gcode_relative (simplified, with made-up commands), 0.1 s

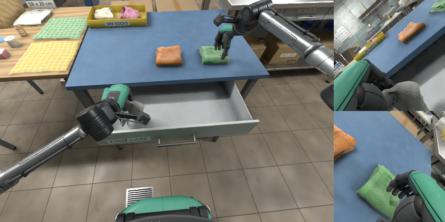R 705 -294 874, -2 0 -100, 100 5 -2, 57, tips 15 11 124, 21 83 125, 4 83 125, -13 83 121, -27 85 109. L 481 94 834, 36 -4 -93, -93 10 -36, 3, tips 15 -37 124, 21 -56 127, 2 -54 126, -12 -45 120, -27 -49 109. Base. Head -5 47. Camera 136 -13 1267, 57 -5 -82, -8 -100 1

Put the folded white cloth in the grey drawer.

T1 G91 G1 X0.0 Y0.0 Z0.0 A0.0 B0.0 C0.0 S57.2
T2 G91 G1 X-3.9 Y-0.1 Z-2.2 A0.1 B3.0 C-0.2 S0.0
